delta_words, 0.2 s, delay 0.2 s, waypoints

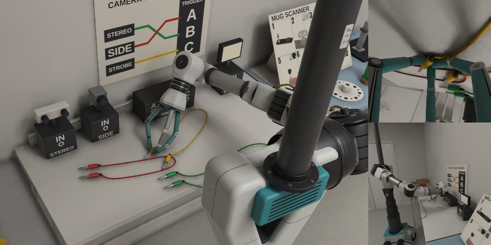R -27 985 1031, -32 75 -58, 88 0 -48, 8, tips 0 -14 199, 3 7 196, -6 7 197. Camera 995, 4 64 77, 100 -7 0

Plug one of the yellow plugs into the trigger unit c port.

R up 13 tipaway 0 close 8t500514496i495489497m510491495
